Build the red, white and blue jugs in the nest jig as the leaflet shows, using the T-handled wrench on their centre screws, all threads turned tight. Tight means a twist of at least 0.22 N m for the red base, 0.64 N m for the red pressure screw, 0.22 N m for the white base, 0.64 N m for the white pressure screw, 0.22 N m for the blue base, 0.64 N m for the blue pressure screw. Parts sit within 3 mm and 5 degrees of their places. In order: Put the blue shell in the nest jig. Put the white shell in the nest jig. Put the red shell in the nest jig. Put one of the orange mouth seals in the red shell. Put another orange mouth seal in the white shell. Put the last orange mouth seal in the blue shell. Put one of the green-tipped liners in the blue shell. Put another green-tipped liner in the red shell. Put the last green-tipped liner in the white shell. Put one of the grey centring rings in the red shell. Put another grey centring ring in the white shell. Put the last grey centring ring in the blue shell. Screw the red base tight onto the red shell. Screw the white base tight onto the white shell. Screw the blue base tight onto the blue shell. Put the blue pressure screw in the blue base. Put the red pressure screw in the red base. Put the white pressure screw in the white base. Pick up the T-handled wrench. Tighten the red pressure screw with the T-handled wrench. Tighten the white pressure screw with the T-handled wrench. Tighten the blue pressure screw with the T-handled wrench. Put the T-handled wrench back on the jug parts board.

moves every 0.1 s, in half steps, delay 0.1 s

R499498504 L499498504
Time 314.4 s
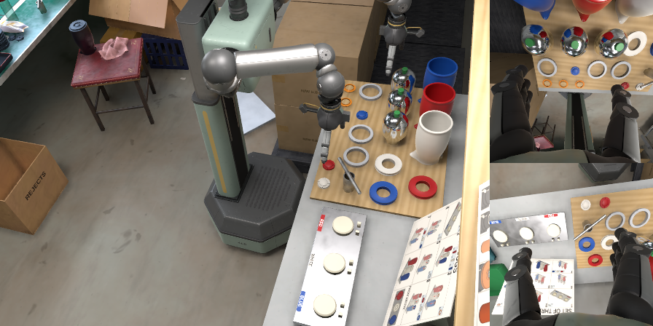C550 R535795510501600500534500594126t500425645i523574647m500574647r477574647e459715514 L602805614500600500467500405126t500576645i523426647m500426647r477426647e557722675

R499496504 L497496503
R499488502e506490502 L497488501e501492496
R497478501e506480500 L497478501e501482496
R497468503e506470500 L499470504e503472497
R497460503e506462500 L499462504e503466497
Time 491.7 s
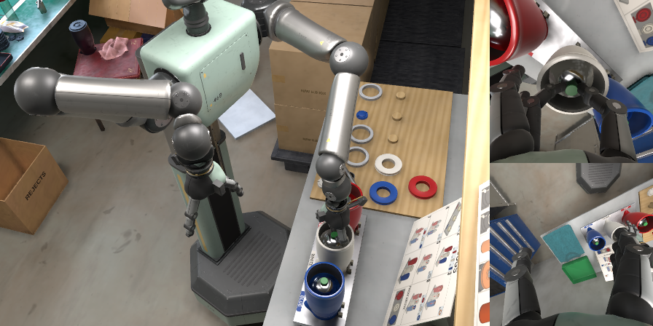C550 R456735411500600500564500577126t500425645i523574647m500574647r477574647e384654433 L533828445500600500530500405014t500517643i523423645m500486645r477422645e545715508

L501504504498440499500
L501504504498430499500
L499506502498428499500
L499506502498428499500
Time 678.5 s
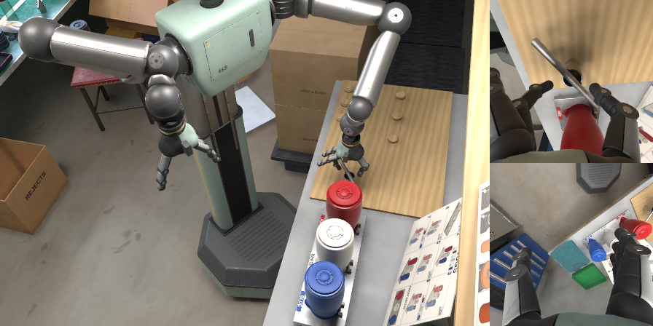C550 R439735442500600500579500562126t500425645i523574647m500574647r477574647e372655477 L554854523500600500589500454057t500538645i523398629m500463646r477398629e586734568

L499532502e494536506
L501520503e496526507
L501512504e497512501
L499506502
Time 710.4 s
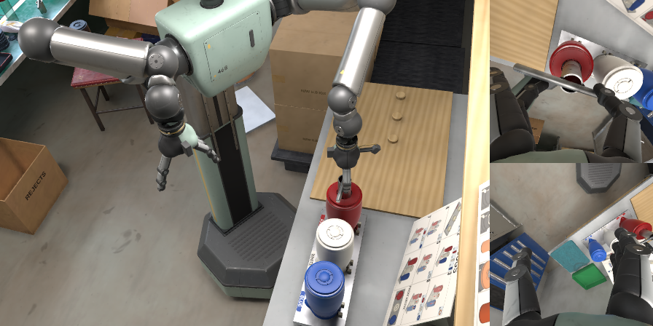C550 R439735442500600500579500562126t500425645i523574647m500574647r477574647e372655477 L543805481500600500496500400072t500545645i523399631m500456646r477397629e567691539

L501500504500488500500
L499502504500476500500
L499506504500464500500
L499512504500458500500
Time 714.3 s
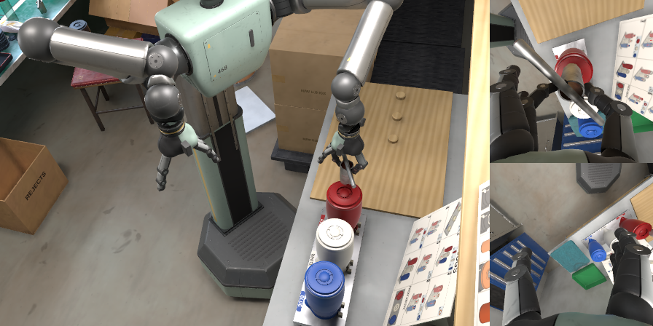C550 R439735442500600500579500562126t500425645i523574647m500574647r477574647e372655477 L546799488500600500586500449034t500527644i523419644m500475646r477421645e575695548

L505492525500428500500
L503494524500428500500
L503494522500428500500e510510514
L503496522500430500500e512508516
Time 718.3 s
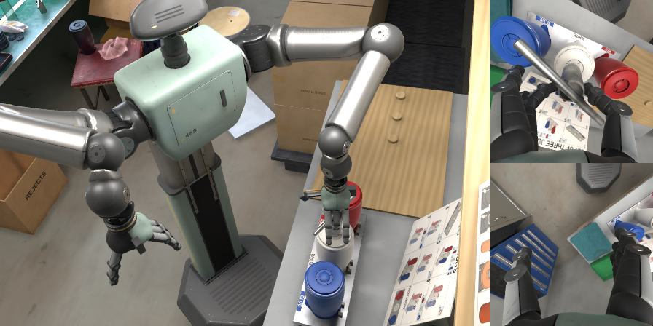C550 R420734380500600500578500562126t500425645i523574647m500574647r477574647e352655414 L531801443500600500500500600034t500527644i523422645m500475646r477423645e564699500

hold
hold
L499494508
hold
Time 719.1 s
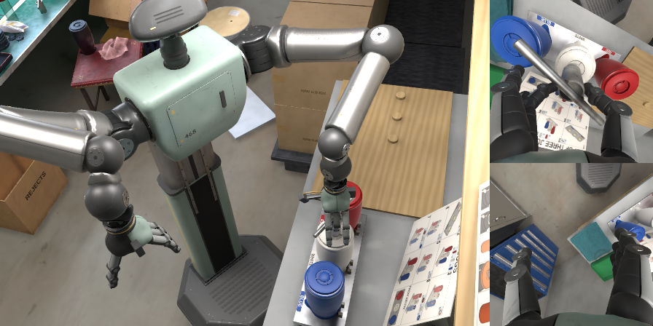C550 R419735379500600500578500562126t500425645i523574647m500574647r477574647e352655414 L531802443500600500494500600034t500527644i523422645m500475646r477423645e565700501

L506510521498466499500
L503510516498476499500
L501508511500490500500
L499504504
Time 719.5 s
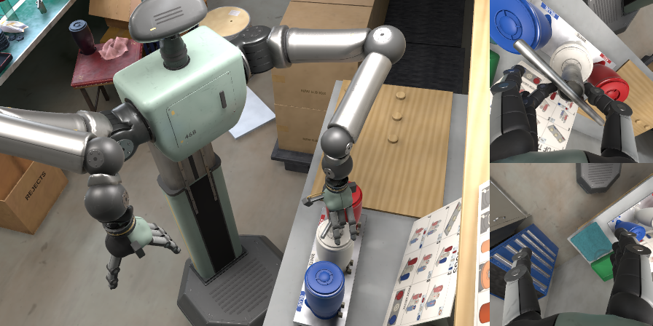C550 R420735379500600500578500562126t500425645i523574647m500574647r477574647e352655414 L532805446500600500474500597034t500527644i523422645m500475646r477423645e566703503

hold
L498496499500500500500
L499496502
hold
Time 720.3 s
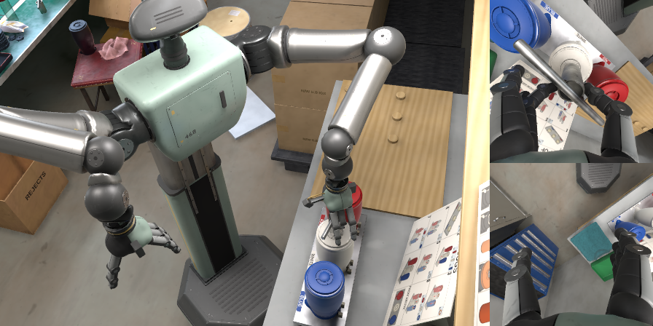C550 R419735379500600500578500562126t500425645i523574647m500574647r477574647e352655414 L532805446500600500474500596034t500527644i523422645m500475646r477423645e566703503

hold
hold
hold
L497496501
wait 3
L499498502500502500500
L498502499500504500500
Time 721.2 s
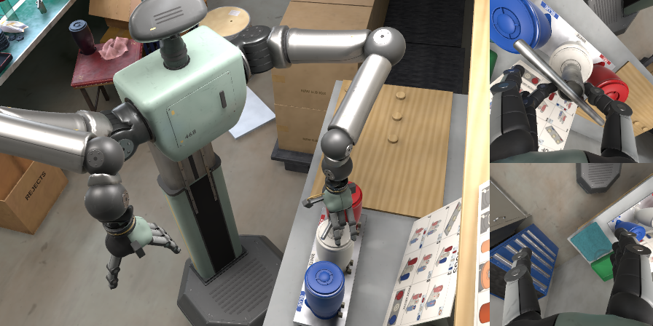C550 R419735379500600500578500562126t500425645i523574647m500574647r477574647e352655414 L532805445500600500474500597034t500527644i523422645m500475646r477423645e566703503

L498506499500506500500
L498506499500506500500
L497506501
L497506503
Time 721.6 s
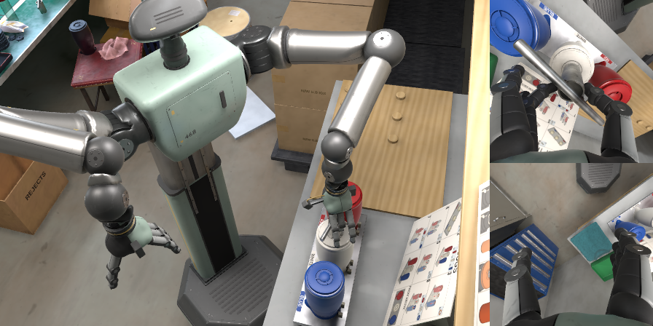C550 R419735379500600500578500562126t500425645i523574647m500574647r477574647e352655414 L532807445500600501478499597034t500527644i523422645m500475646r477423645e566704502

L499506504
L499506502
L499502502498500499500
L499496502500500500500
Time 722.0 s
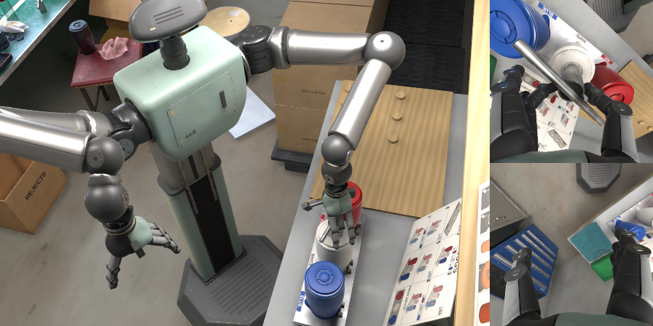C550 R419735379500600500578500562126t500425645i523574647m500574647r477574647e352655414 L532809445500600500478500597034t500527644i523422645m500475646r477423645e566705501

L499496502500500500500
hold
hold
hold
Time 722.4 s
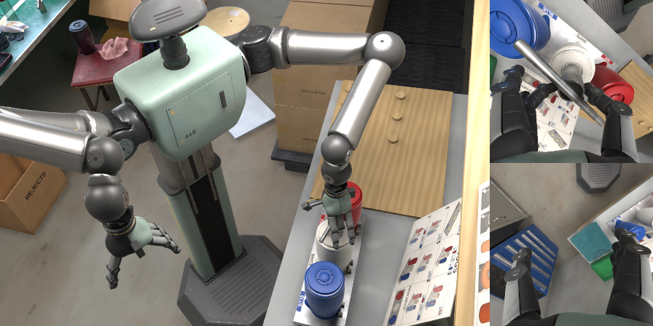C550 R419735379500600500578500562126t500425645i523574647m500574647r477574647e352655414 L532809445500600500478500597034t500527644i523422645m500475646r477423645e566705501

hold
L501496503t500477492m500534485
L501498503t500491498m500514496
L499492502t500501500m500500501
L499486504m500499500
L499480504t500501500
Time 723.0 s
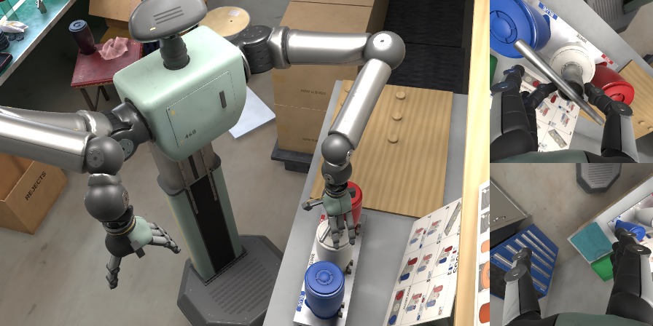C550 R419735379500600500578500562126t500425645i523574647m500574647r477574647e352655414 L532808445500600500478500597037t500528645i523422645m500473647r477423645e566705502

L497478503500504500500m500500499
L497482503500522500500t500502500i500497499m500498500r500497499
L499490504500544500500t500506500i500491495m500493500r500490496
L499496502500572500500t500509500i500486492m500490500r500484491e497486497
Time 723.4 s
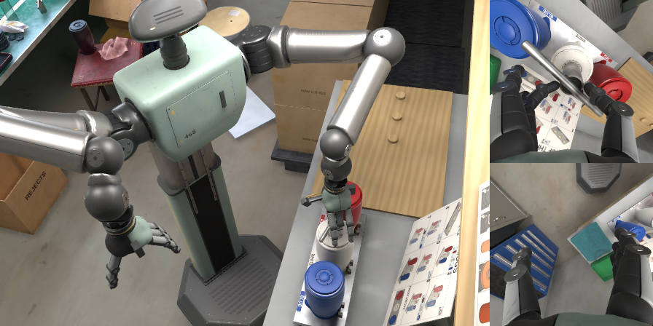C550 R419735379500600500578500562126t500425645i523574647m500574647r477574647e352655414 L532804445500600500489500599040t500530645i523420645m500472646r477421644e566703503

L499498502500594500500t500512500i500486492m500489500r500484490
L499498504500604500500t500513500i500487491m500488500r500487491
L499498504500608500500t500511500i500489492r500490492e494482494
L499500504500610500500t500509500m500493500r500493495
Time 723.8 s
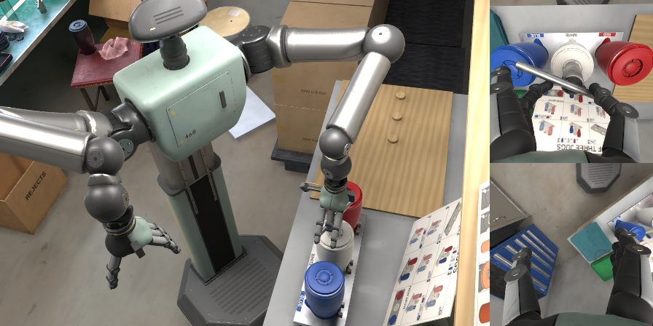C550 R419735379500600500578500562126t500425645i523574647m500574647r477574647e352655414 L532804445500600500556500583065t500542645i523404635m500459647r477403634e565699502

L499500502500608500500i500495496
L499498502500608500500m500497500r500498498e494484494
L501498503500608500500t500501500m500499500
L499498502500608500500t500497500m500505500e494482494
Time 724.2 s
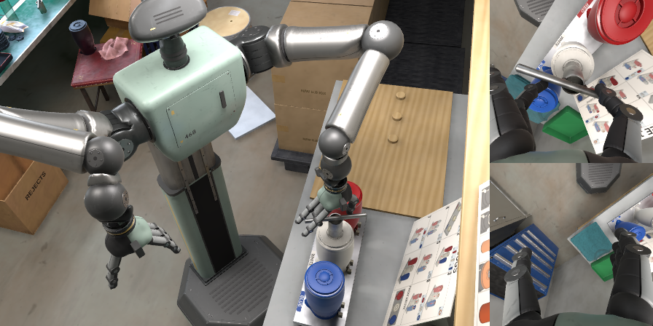C550 R419735379500600500578500562126t500425645i523574647m500574647r477574647e352655414 L532804445500600500599500516076t500548645i523398629m500454647r477399630e564696501

L499500502500606500500t500490500i500502502m500515499r500501500
L499500502499608502500t500484499i500505505m500524497r500502502e490480491
L499500502500608500500t500483498i500508506m500521496r500504503
L497498501498608499500t500492499i500507506m500507499r500505503e500500500
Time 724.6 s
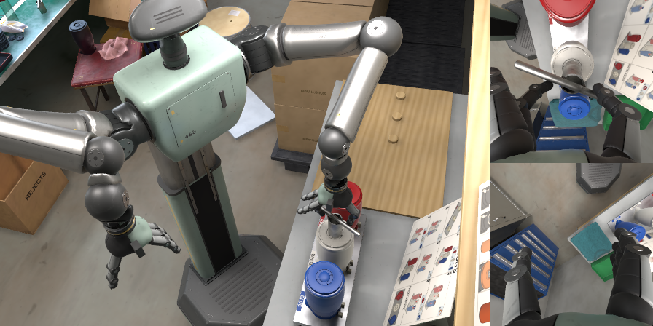C550 R420735379500600500578500562126t500425645i523574647m500574647r477574647e352654414 L532804445500600500580500440050t500539645i523401632m500471645r477404635e562691499

L497498503500604500500t500500499i500506505m500495502r500505504
L499498504500584500500t500505501i500507505m500489503r500507504
L501498503500556500500t500506501i500504503m500489502r500506504
L499496502500508500500t500506501i500500499m500491501r500502501
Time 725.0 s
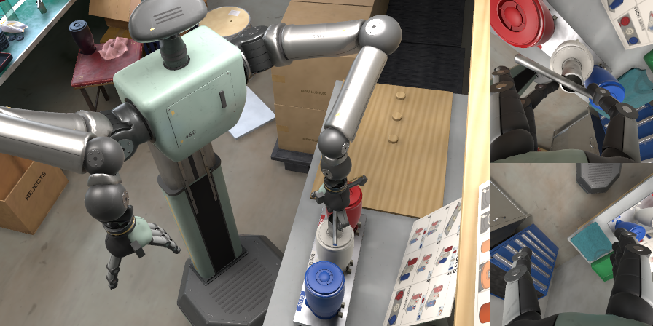C550 R419735379500600500578500562126t500425645i523574647m500574647r477574647e352655414 L532804445500600500524500403050t500537644i523410639m500469646r477411640e562691499

L499494502500462500500i500494496m500493500
L499488504500420500500t500499500i500486489m500498500r500484488
L499482502500394500500t500502500m500496500r500485489
L499480502500382500500t500505500i500491492m500494500r500489492e507506511
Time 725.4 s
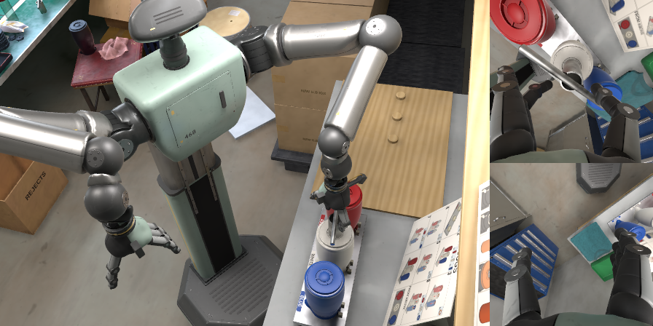C550 R419735379500600500578500562126t500425645i523574647m500574647r477574647e352655414 L532802445500600500557500418061t500541645i523404635m500462647r477405635e563693501

L499480504500380500500t500505500i500496496r500496496e504504508
L501486504500382500500e505510506
L499496502500382500500r500499499e506516502
L499500502500382500500e503510499
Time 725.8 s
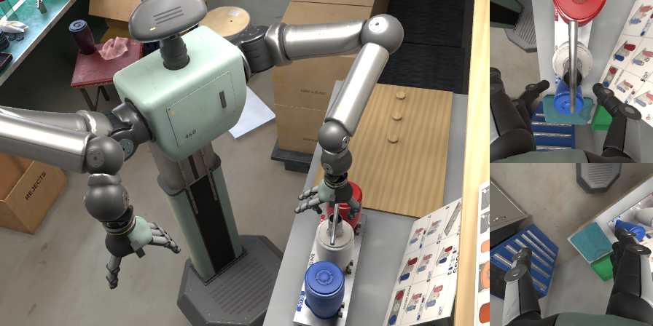C550 R419735379500600500578500562126t500425645i523574647m500574647r477574647e352655414 L532799445500600500600500493071t500545645i523398629m500456647r477398629e564695503

L499498502500382500500
L499498502500380500500e501508498
L499500502500382500500
L499498502500382500500
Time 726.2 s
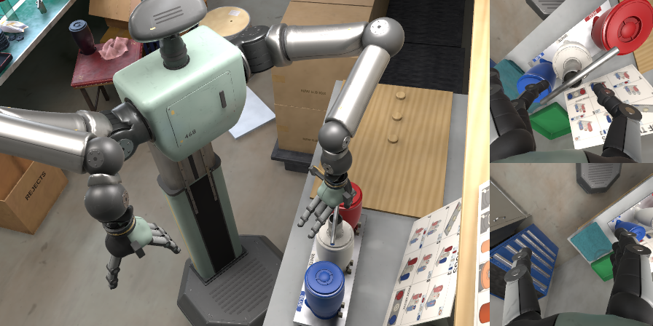C550 R419735379500600500578500562126t500425645i523574647m500574647r477574647e352655414 L532799445500600500568500574071t500545645i523397629m500456647r477397629e565697503

L501500504500382500500
L499508504500382500500e504520499
L499518504500386500500e502520494
L499522502500408500500
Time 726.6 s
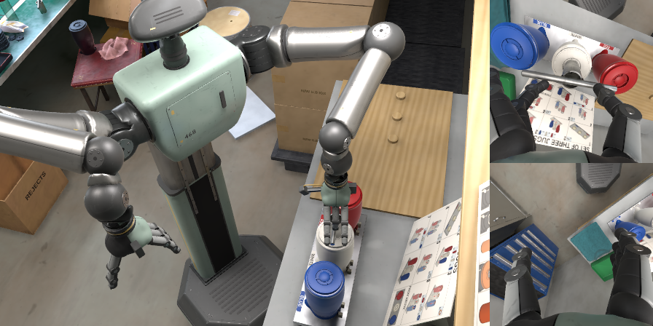C550 R419735379500600500578500562126t500425645i523574647m500574647r477574647e352655414 L532801445500600500486500599071t500545645i523397629m500456647r477398629e566702503

L499520502500434500500
L499510502500464500500
hold
hold
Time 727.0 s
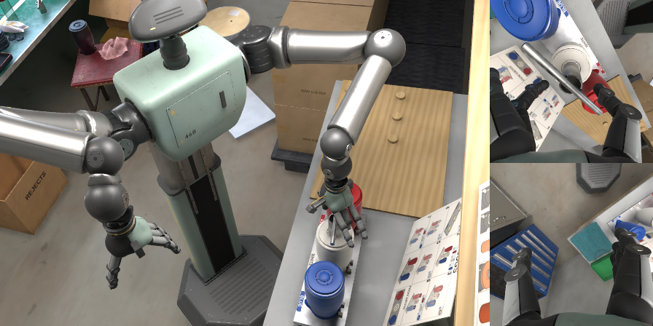C550 R419735379500600500578500562126t500425645i523574647m500574647r477574647e352655414 L532804445500600500447500585071t500545645i523397629m500456647r477398629e567705503

L499498504498524499500
L499500502498552499500
L499500502500584500500e494486492
L499500502500606500500
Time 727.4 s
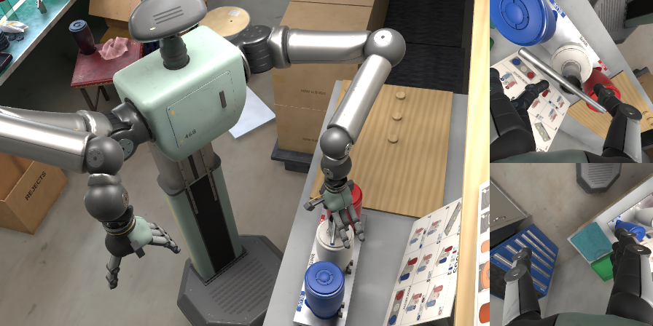C550 R419735379500600500578500562126t500425645i523574647m500574647r477574647e352655414 L532804445500600500471500596071t500545645i523397629m500456647r477398629e566704503

L499498504500616500500
L499498504500618500500e492482491
L499500504500618500500
L499500504500620500500
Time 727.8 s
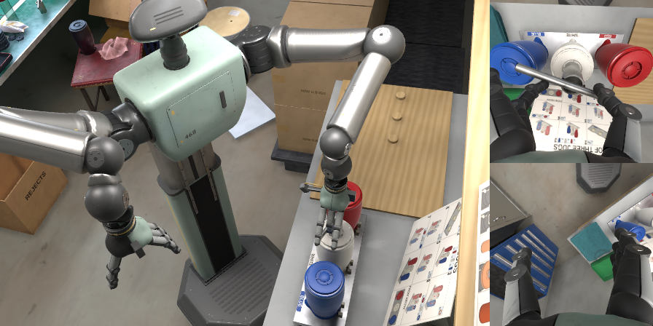C550 R420735379500600500578500562126t500425645i523574647m500574647r477574647e352655414 L532804445500600500554500584072t500545645i523397629m500456647r477398629e565700502

L499498504500620500500e492482491
L499498502500620500500
L500500500500618500500e492480491
L499500502500618500500
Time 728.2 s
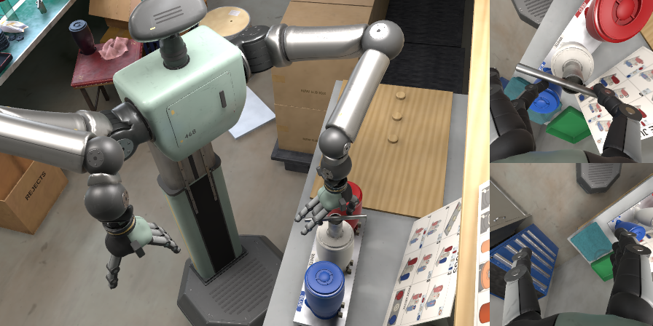C550 R419735379500600500578500562126t500425645i523574647m500574647r477574647e352655414 L532804445500600500599500510072t500546645i523397629m500456647r477398629e564696501

L499498502500618500500e490480491
L497498501499620502500
L499498502500618500500
L499500502500614500500e501500498
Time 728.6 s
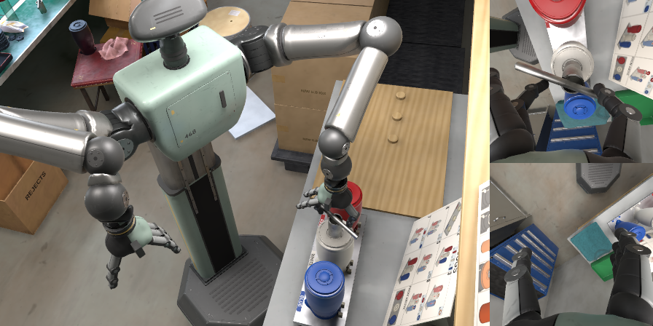C550 R419735379500600500578500562126t500425645i523574647m500574647r477574647e352655414 L532804445500600500570500429072t500546645i523397629m500456647r477398629e562692499

L499500502500592500500
L499500504500562500500
L499496504498512499500
L499492502498464499500
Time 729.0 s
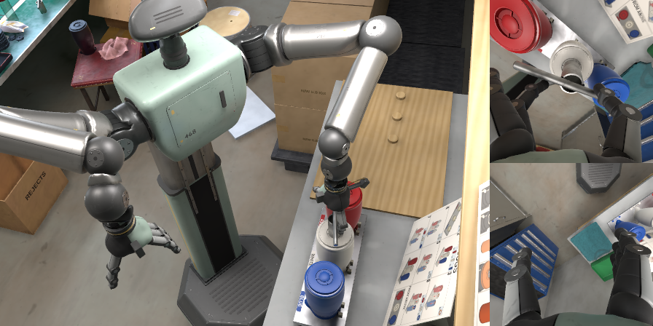C550 R419735379500600500578500562126t500425645i523574647m500574647r477574647e352655414 L532804445500600500520500402072t500546645i523397629m500456647r477398629e562692500

L499488502500420500500
L499482504500394500500
L499480502500384500500e507508511
L501480503500382500500e504504508
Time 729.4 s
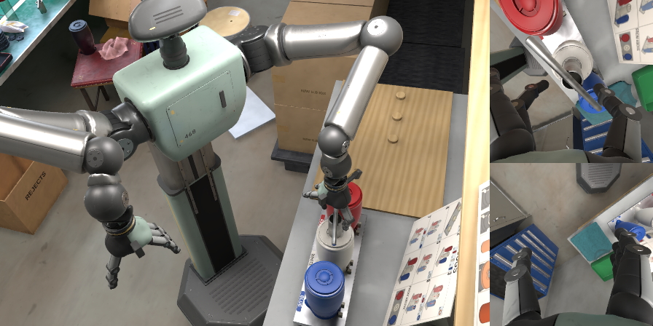C550 R419735379500600500578500562126t500425645i523574647m500574647r477574647e352655414 L531801445500600500574500433072t500546645i523397629m500456647r477398629e564694502

L499486502500382500500e505508506
L499494502500382500500e504512501
L499500502500382500500e501506498
L501500503500382500500
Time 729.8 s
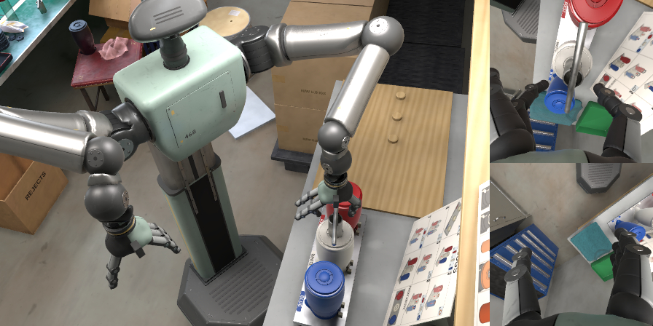C550 R419735379500600500578500562126t500425645i523574647m500574647r477574647e352655414 L532799445500600500599500515072t500546645i523397629m500456647r477398629e564696503

L499498502500382500500e504512501
L499498504500380500500
L499500504500382500500
L499502504500382500500e506516502
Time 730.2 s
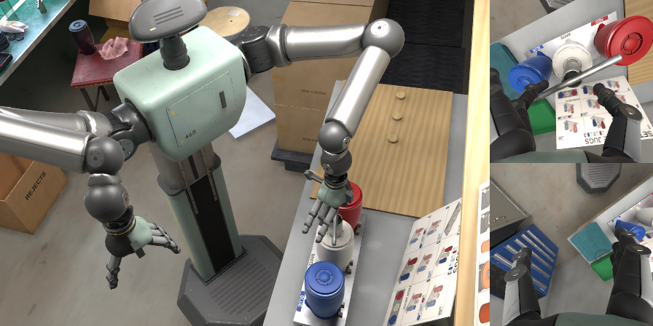C550 R419735379500600500578500562126t500425645i523574647m500574647r477574647e352655414 L532799445500600500550500586072t500546645i523397629m500456647r477398629e566699503

L499508502500382500500
L499516502500386500500
L499522502500408500500e502524494
L499518502500434500500e500516494
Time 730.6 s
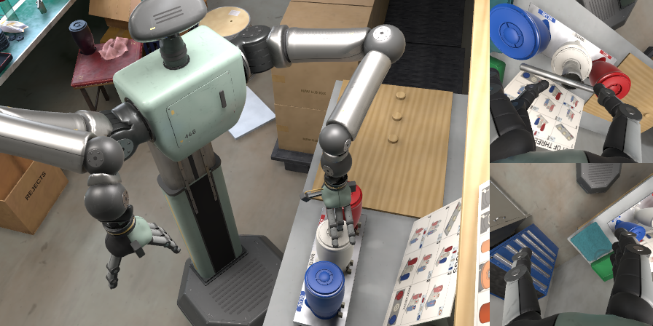C550 R419735379500600500578500562126t500425645i523574647m500574647r477574647e352655414 L532802445500600500467500595072t500546645i523397629m500456647r477398629e566704503

L499510504498466499500
L499502504498488499500
hold
hold
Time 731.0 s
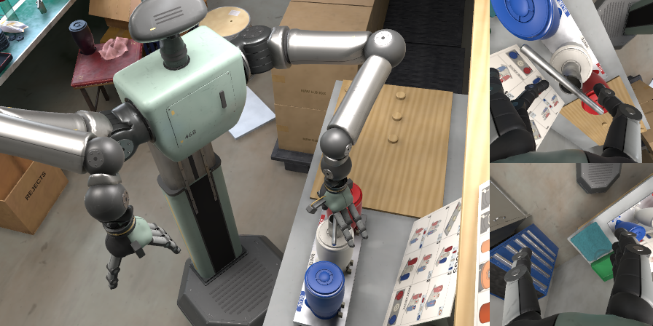C550 R419735379500600500578500562126t500425645i523574647m500574647r477574647e352655414 L532804445500600500447500585072t500546645i523397629m500456647r477398629e567705503

L499500502500524500500
L499500502500552500500
L499500502500582500500e494488492
L499500502500606500500
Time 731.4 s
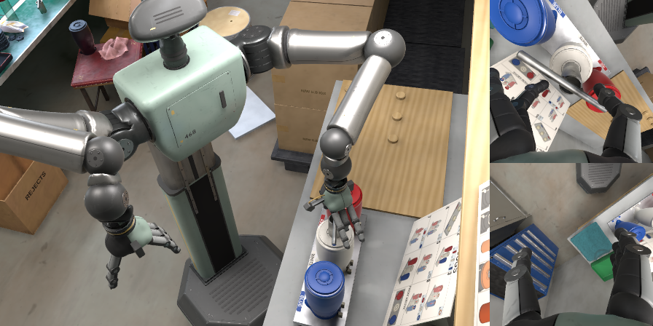C550 R419735379500600500578500562126t500425645i523574647m500574647r477574647e352655414 L532805445500600500472500596072t500546645i523397629m500456647r477398629e566704503

L499498504500616500500
L499498504500620500500e497482497
L499500502500618500500
L499500502500618500500e492480491
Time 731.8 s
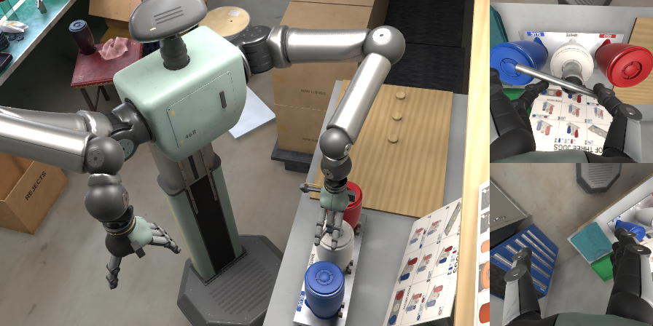C550 R419735379500600500578500562126t500425645i523574647m500574647r477574647e352655414 L532804445500600500555500584072t500546645i523397629m500456647r477398629e565700502

L499498502500618500500
L499498504500620500500
L499498502500618500500e492482491
L499500502500620500500
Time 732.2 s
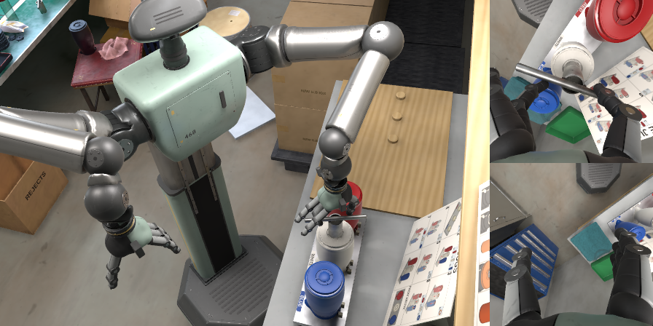C550 R419735379500600500578500562126t500425645i523574647m500574647r477574647e352655414 L532805445500600500599500510072t500546645i523397629m500456647r477398629e564696501

L499500502500620500500e494482494
L499500502499618502500e490480493
L499498502500618500500
L497498501500614500500e501500498
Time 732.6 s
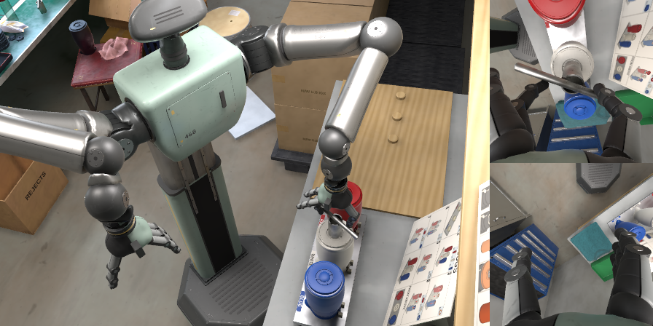C550 R419735379500600500578500562126t500425645i523574647m500574647r477574647e352655414 L532805445500600500570500429072t500546645i523397629m500456647r477398629e562692499

L497498501500592500500
L499500502500562500500
L499498504500512500500
L499494504500462500500
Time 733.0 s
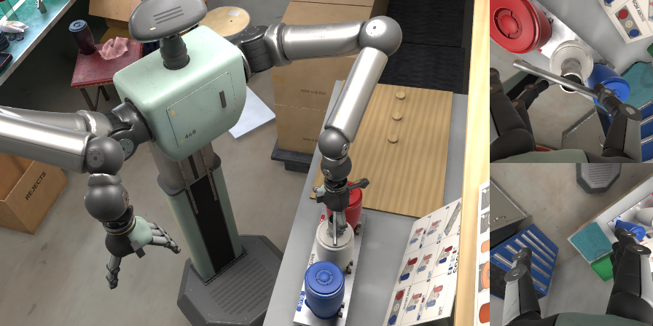C550 R419735379500600500578500562126t500425645i523574647m500574647r477574647e352655414 L532805445500600500520500402072t500546645i523397629m500456647r477398629e562693499

L499486504500420500500
L499482502500394500500
L501480503500384500500e505504510
L501480503500380500500
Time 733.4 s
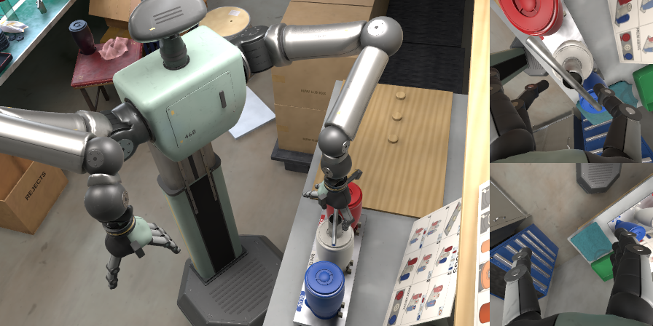C550 R419735379500600500578500562126t500425645i523574647m500574647r477574647e352655414 L531802445500600500574500433072t500546645i523397629m500456647r477398629e564694502

L499486502500382500500
L499494502500382500500e504510501
L499500502501380498500e501506496
L499500502501380498500
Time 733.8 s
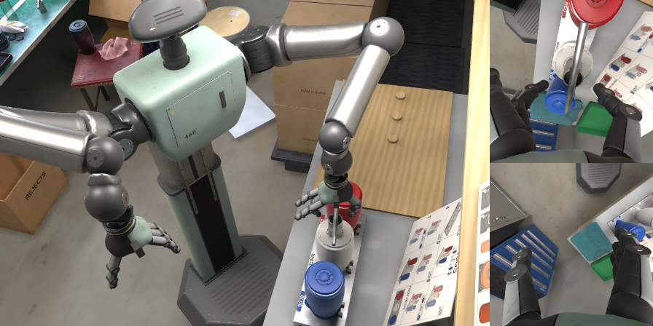C550 R419735379500600500578500562126t500425645i523574647m500574647r477574647e352655414 L532800445500600500599500515072t500546645i523397629m500456647r477398629e565696503

L499498504500382500500e504514501
L499498504500382500500
L499498504500382500500e504514501
L499500502500382500500
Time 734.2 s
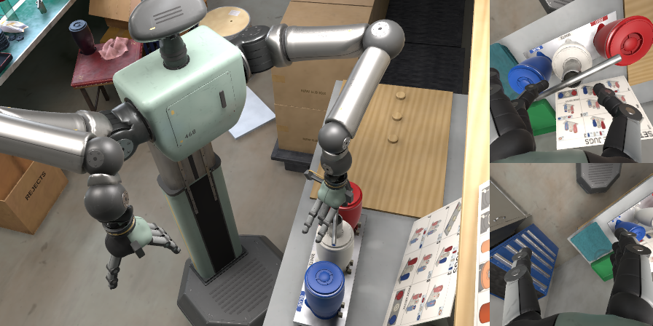C550 R419735379500600500578500562126t500425645i523574647m500574647r477574647e352655414 L532800445500600500550500586072t500546645i523397629m500456647r477398629e566699503

L499510502500382500500e504520499
L499518502498386499500e504524499
L499520502498406499500e504524499
L499518502500434500500e503520497
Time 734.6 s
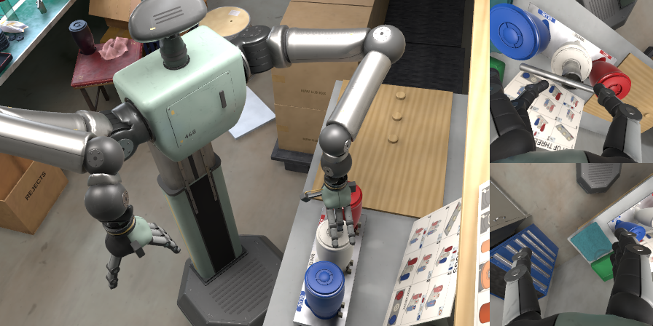C550 R419735379500600500578500562126t500425645i523574647m500574647r477574647e352655414 L532802445500600500468500595072t500546645i523397629m500456647r477398629e567704503

L499510504500466500500
L499504504
hold
hold
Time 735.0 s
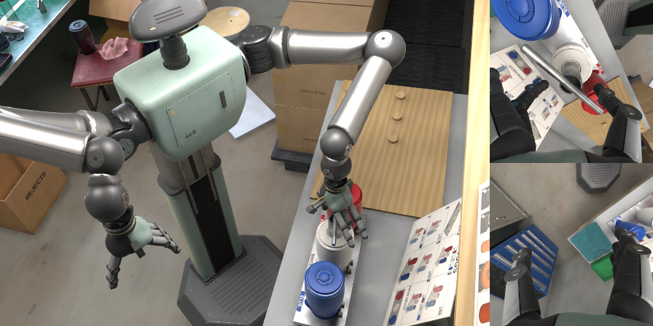C550 R419735379500600500578500562126t500425645i523574647m500574647r477574647e352655414 L532805445500600500448500585072t500546645i523397629m500456647r477398629e567706503

L499498502500524500500
L499500502500552500500
L499500502500582500500e499488497
L499498502500606500500
